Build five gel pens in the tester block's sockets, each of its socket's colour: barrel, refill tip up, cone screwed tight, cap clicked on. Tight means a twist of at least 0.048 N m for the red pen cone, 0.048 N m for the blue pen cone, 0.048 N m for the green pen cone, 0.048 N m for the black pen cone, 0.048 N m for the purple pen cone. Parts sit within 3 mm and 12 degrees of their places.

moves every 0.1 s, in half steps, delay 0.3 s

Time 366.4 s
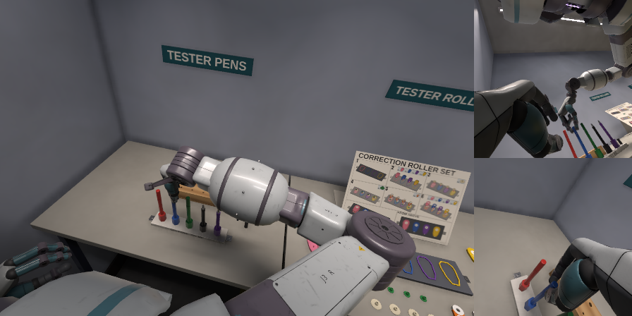C537 R459648388498600504454496589002t522542653i524573655m509556579e578600314 L396660331573526563480597483030t522467654i530417655m506416654e333647188

Rt500498500i500501500
Rt500497500i500503500
Rt500494500i499507500m500499503
Rm500497505
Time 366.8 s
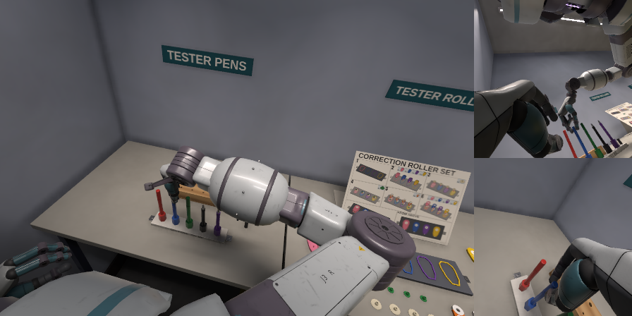C537 R459648388498600504454496589004t521541653i524574655m509556579e578600314 L396660331573526563480597483030t522467654i530417655m506416654e333647188

Rm500499509
Rm500500506
Rm500500504
R500496500m500500503
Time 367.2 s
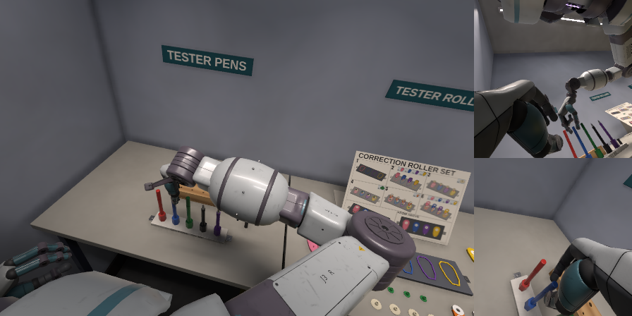C537 R459649388498600504454496589012t521535653i523581655m509553584e578600314 L396660331573526563480597483030t522467654i530417655m506416654e333647188

R500476502
R501454504m500500503
R502438519502496500500m500500503
R504438538500492500500
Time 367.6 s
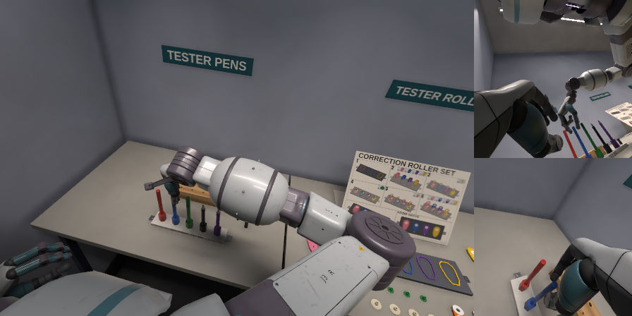C537 R460647388498600504454496589012t521535653i523581655m509554589e578599315 L396660331573526563480597483030t522467654i530417655m506416654e333647188

R507462563500488500500m499501502e491472523
R511494586500486500500e484486527
R514520599502480502500e480506527
R515532605502476502500e476516528
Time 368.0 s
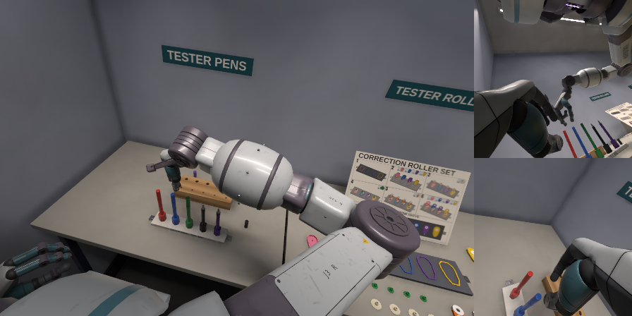C537 R460635396498600504449495586012t521535653i523581655m509554592e577593318 L396659331573526563480597483030t522467654i530417655m506416654e333647188

R515542605502472502500e470520535
R513540605504470503500e465520540
R513542603504472503500e458524542
R513538605504474503500e449526547
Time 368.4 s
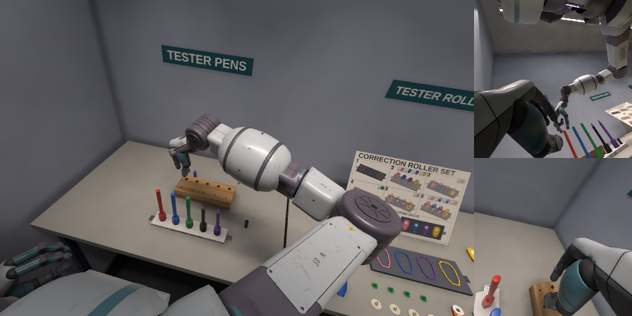C537 R463641418496600504435495576013t521535653i523581655m508554593e571595325 L396659331573526563480597483030t522467654i530417655m506416654e333647188

R513540605504478503500e442528551
R514544601502482500500
R512542590502486500500
R507542573502490500500
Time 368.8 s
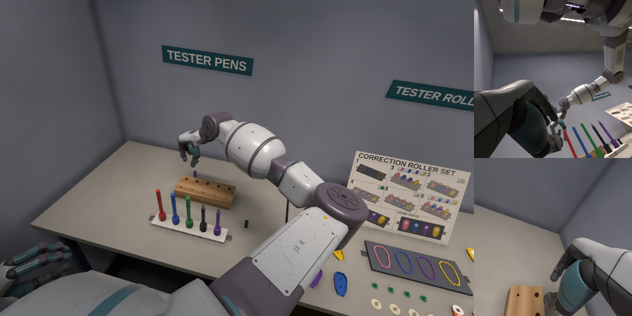C537 R466649442493600504421492561013t521535653i523581655m508554593e560600336 L396660331573526563480597483030t522467654i530417655m506416654e333647188

R506546542502494498500
R503540517
R502526502
hold
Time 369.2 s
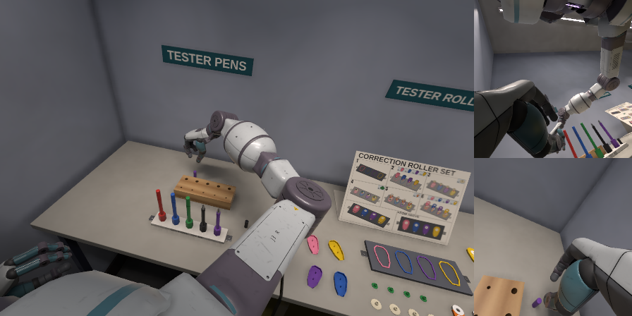C537 R468658458492600504416491554013t521535653i523581655m508554593e547606345 L396660331573526563480597483030t522467654i530417655m506416654e333647188

hold
hold
R497524504e495504503
R495550505e487516503
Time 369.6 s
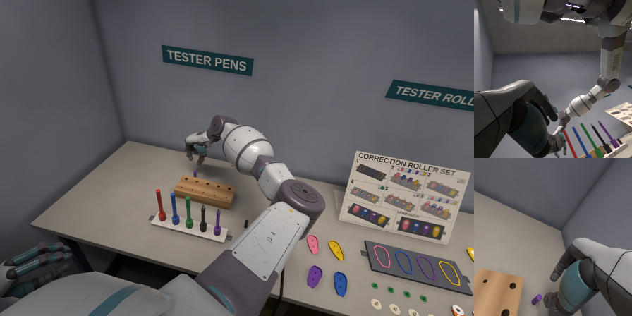C537 R468661458492600504416491554013t521535653i523581655m508554593e547608345 L396659331573526563480597483030t522467654i530417655m506416654e333647188

R495572505e484532501
R497578504e482538498
R498570500e486534497
R500542500
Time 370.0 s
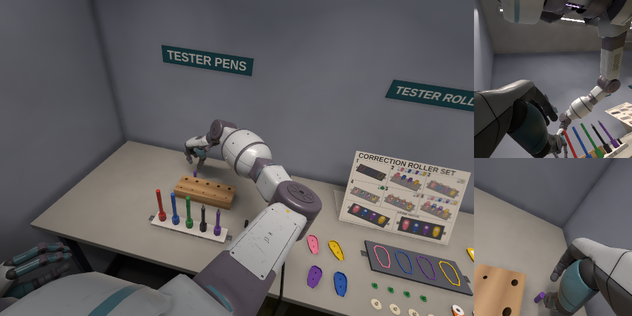C537 R467670459492600505416491554013t521535653i523581655m508554593e544611345 L396659331573526563480597483030t522467654i530417655m506416654e333647188

R500520498
hold
R500500500
hold
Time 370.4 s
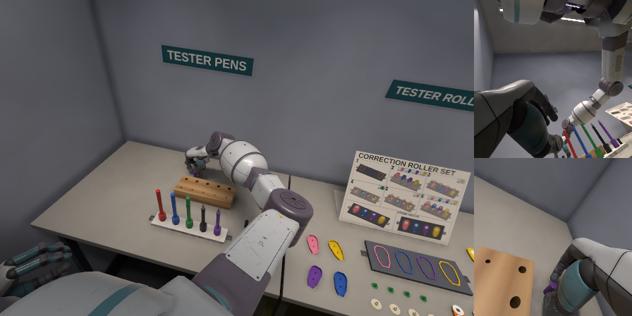C537 R467681459492600504416491554013t521535653i523581655m508554593e542617345 L396660331573526563480597483030t522467654i530417655m506416654e333647188

Rt500502500i500499500
Rt500505500i500496500
hold
Rt500505500i500496500
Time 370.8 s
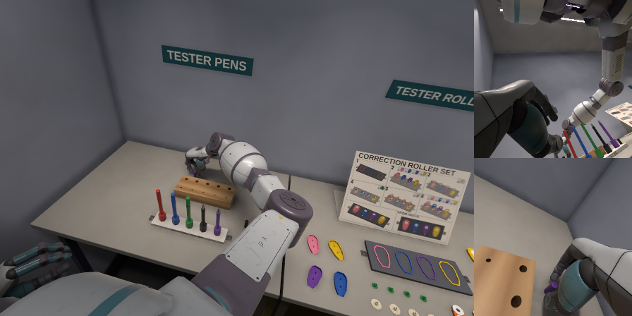C537 R467681459492600505416491554012t521535653i523581655m508554593e542617345 L396660331573526563480597483030t522467654i530417655m506416654e333647188

Rt500504500i500496500
Rt500504500i500496500
Rt500504500i500495500
Rt500502500i500497500
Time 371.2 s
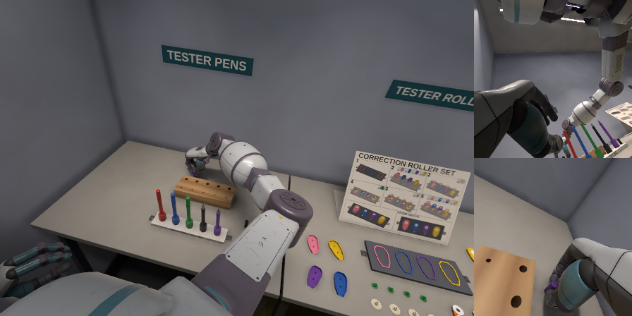C537 R467681459493600505416491554004t521541653i524576655m508554593e542617345 L396660331573526563480597483030t522467654i530417655m506416654e333647188

Rt501503499i501497499m500500499
Rt501507498i501494498m501499496
R500496500
R500476498t501508498i501493498m500500496
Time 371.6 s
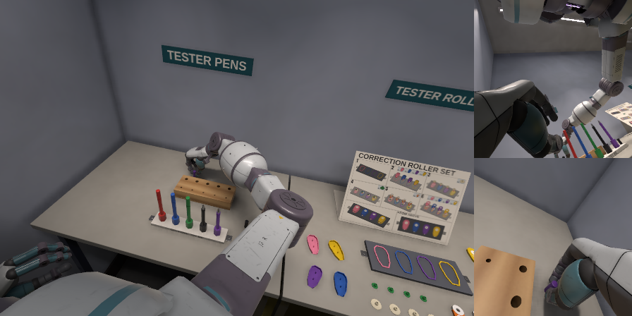C537 R467681459493600505416491554001t521542654i524574655m508554593e542617345 L396660331573526563480597483030t522467654i530417655m506416654e333647188

R503450495m500500496
R512432474500502500500t501507498m500500496
R523426448500506500500m500500496e567460463
R535434421500508500500e586460442
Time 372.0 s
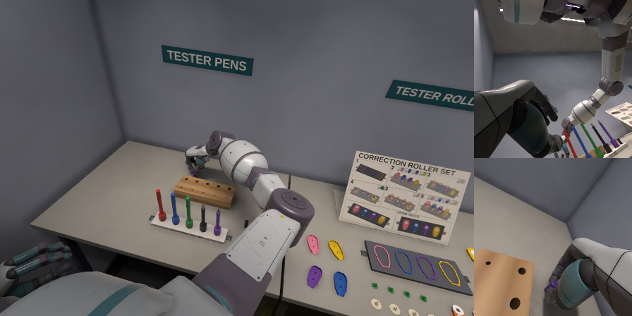C537 R467676458493600505416491554000t521544653i524573655m509554588e544615344 L396660331573526563480597483030t522467654i530417655m506416654e333647188

R540444404500510502500m500500496e593468427
R542454396498512502500e590472419
R542454396498514502500m500500496e583470415
R542450398498516502500e576468412
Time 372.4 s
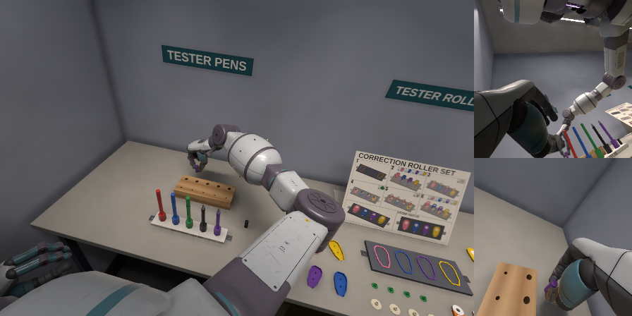C537 R474662443493600506420491559000t521544653i524573655m509554583e561607333 L396660331573526563480597483030t522467654i530417655m506416654e333647188

R542454396498518502500m500501498e570468408
R542454396498518500500
R544454397498516500500
R544452397498514502500
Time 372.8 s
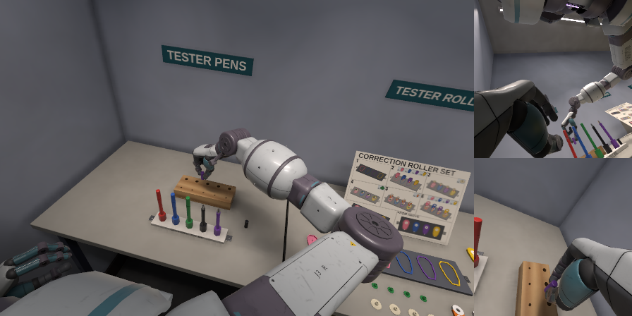C537 R483651420493600507428491568000t521544653i524573655m509554579e578600313 L396660331573526563480597483030t522467654i530417655m506416654e333647189

R542452396498512502500
R542454398498510500500e542462398
R540458404498508500500
R532474423498506502500
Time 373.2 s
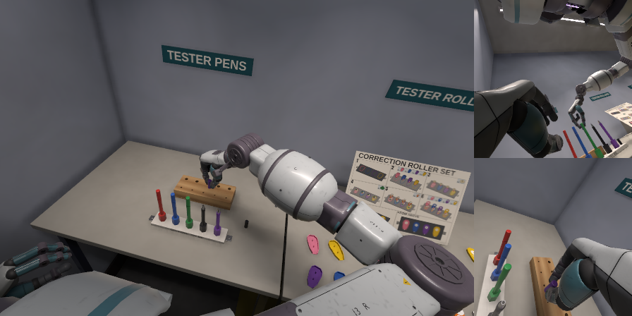C537 R492641398494600507436491576000t521544653i524573655m509555579e590594291 L396660331573526563480597483030t522467654i530417655m506416654e333647189

R522496445498504502500
R512520472
R506534491
R502526498
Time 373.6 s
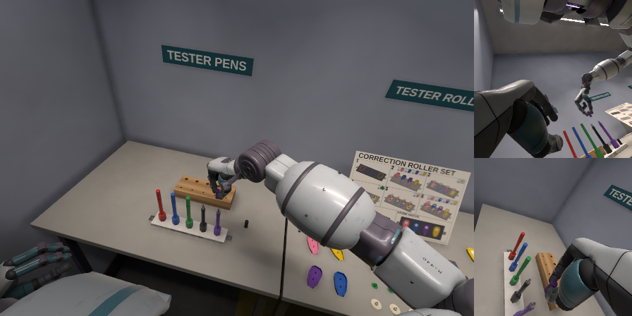C537 R499636380494600508440490579000t521544653i524573655m509555579e596588273 L396659331573526563480597483030t522467654i530417655m506416654e333647188

R500508500498500500500
hold
hold
R500516498
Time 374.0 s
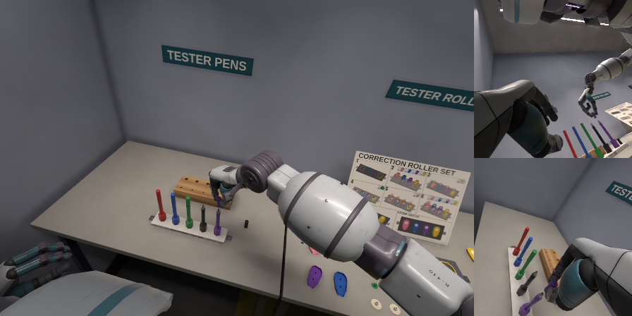C537 R500640379494600507440491579000t521544653i524573655m509555579e596589271 L396660331573526563480597483030t522467654i530417655m506416654e333647188

R501532496
R501538496
R500532498
R500520500
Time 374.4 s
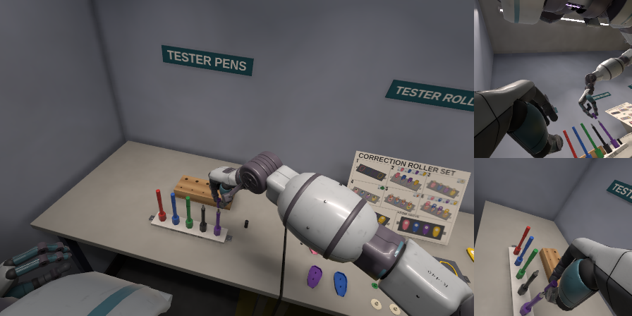C537 R500644378494600507440491579000t521544653i524573655m509555579e596590271 L396660331573526563480597483030t522467654i530417655m506416654e333647188

hold
hold
hold
Rt501503499i501496499
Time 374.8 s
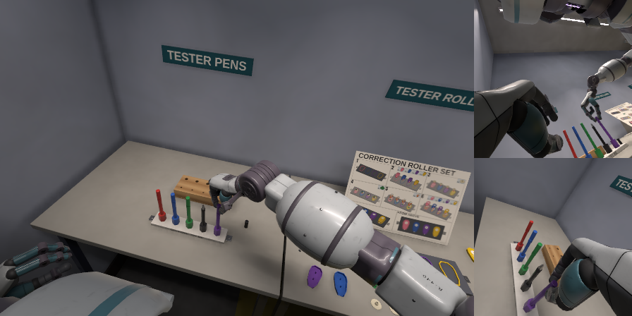C537 R500648378494600507440491579000t521544653i524573655m509555579e596592271 L396660331573526563480597483030t522467654i530417655m506416654e333647188

Rt499500500i500499500
Rt500499500i500501500
hold
Rt501499500i500501500
Ri500501500
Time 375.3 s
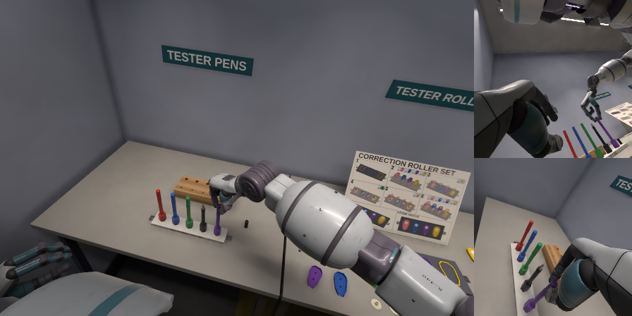C537 R500648378494600507440491579002t521542653i524574655m509555579e596592271 L396660331573526563480597483030t522467654i530417655m506416654e333647188

Rt500495500i499505500m500500501
Rt500493500i499507500m500498504
Ri499505500m500499509
Rt500497500m500500506
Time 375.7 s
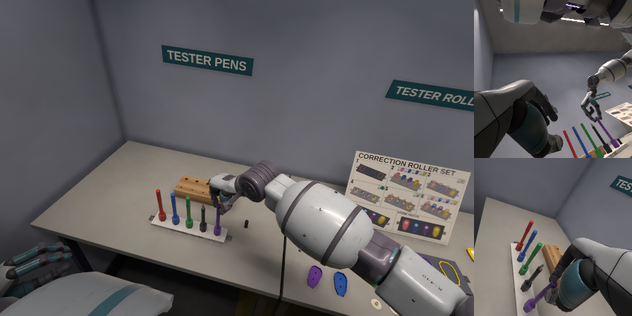C537 R500648378494600507440491579005t521540653i524576655m509555579e596592271 L396660331573526563480597483030t522467654i530417655m506416654e333647188

Rm500500504
Rm500500503
R502488500
R504468501m500500503
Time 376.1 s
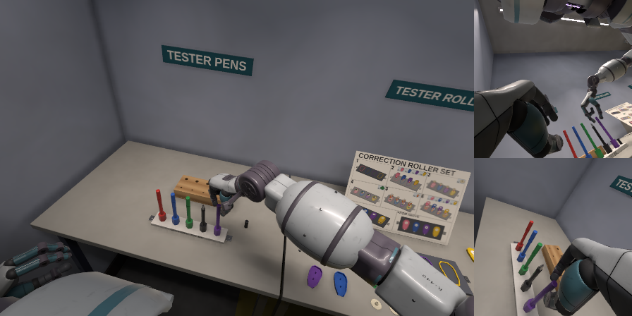C537 R500648378494600507440491579012t521535653i523581655m509554587e596592271 L396660331573526563480597483030t522467654i530417655m506416654e333647188

R519468508500502500500m500500503e503482495
R539492516500504498500e502488490
R566520526500510500500m500501502e505494477
R589540535500518500500
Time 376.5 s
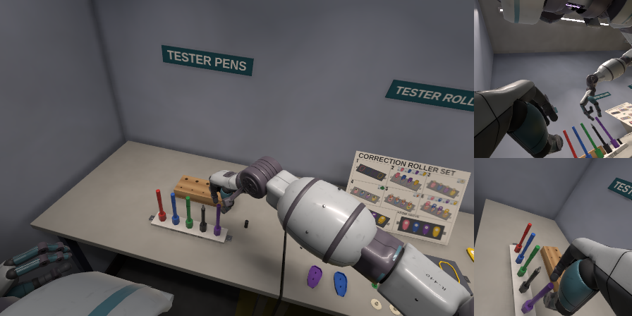C537 R502643379494600507440491580012t521535653i523581655m509553590e596590270 L396660331573526563480597483030t522467654i530417655m506416654e333647188

R596550538500520500500
R591554535500516500500
R568554526500512500500
R536554514
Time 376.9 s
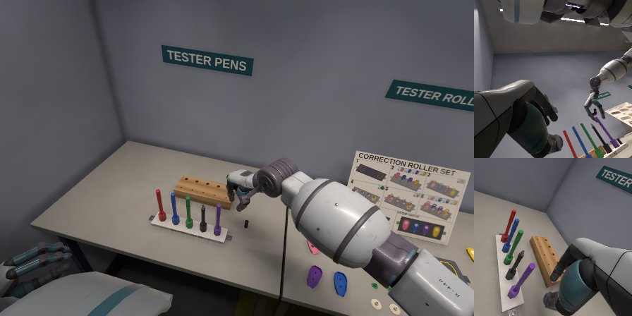C537 R519650386495600507449492586013t521535653i523581655m509554592e597590266 L396660331573526563480597483030t522467654i530417655m506416654e333647188

R513540505
R502518500502502498500
hold
hold
